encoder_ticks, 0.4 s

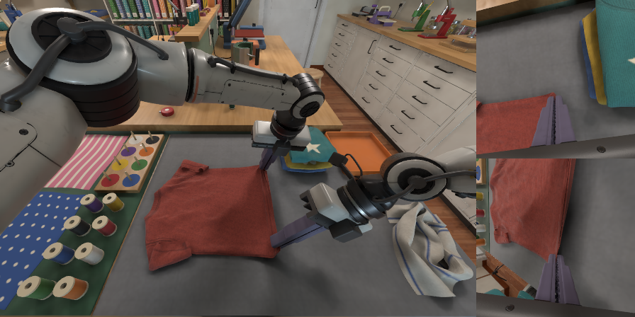R joints 129 52 -147 136 -55 26 44, 291 -88 855, -8 61 -79, -2 -79 -61, 3. L joints 107 -14 -115 64 103 -76 -106, 514 -80 857, 23 13 -96, 2 -99 -13, 2. Torso joints 286. Base. Head 0 46. Camera 151 0 1257, 70 0 -72, 0 -100 0
3510,2645,377,3595,1421,2347,2546,3,3263,1891,734,2776,3219,1189,846,2,286,0,0,2048,2047,2568

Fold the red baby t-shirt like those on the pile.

3484,2700,380,3588,1385,2380,2530,2,3243,1856,728,2734,3213,1190,847,0,287,0,0,2048,2047,2570
